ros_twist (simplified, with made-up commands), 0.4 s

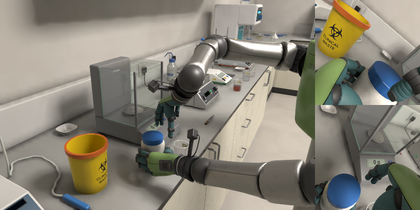R 592 -4 1058, 9 5 -99, 33 -94 -2, 82, tips 15 -2 124, 24 95 125, 7 96 125, -10 40 66, -22 39 59. L 629 8 977, 19 -94 -27, -98 -20 1, 70, tips 15 -5 124, 21 -90 125, 4 -90 125, -13 -90 122, -27 -86 109. Camera 623 745 1448, -1 -92 -38, -100 1 0

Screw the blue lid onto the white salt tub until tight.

right_twist: {linear: {x: -0.063, y: -0.036, z: -0.016}, angular: {x: 0.21, y: -0.30, z: 0.59}}
right_gripper: {position: 0.083}
right_thumb: {thumb_x: 0.000, thumb_y: 0.000, thumb_z: 0.000}
right_index: {index_x: 0.000, index_y: 0.000, index_z: 0.000}
right_middle: {middle_x: 0.000, middle_y: 0.000, middle_z: 0.000}
right_ring: {ring_x: 0.000, ring_y: 0.000, ring_z: 0.000}
right_little: {little_x: 0.000, little_y: 0.000, little_z: 0.000}
left_twist: {linear: {x: 0.141, y: -0.005, z: -0.006}, angular: {x: 0.00, y: 0.00, z: -0.05}}
left_gripper: {position: 0.055}
left_thumb: {thumb_x: 0.000, thumb_y: 0.000, thumb_z: 0.000}
left_index: {index_x: 0.000, index_y: 0.000, index_z: 0.000}
left_middle: {middle_x: 0.000, middle_y: 0.000, middle_z: 0.000}
left_ring: {ring_x: 0.000, ring_y: 0.000, ring_z: 0.000}
left_little: {little_x: 0.000, little_y: 0.000, little_z: 0.000}
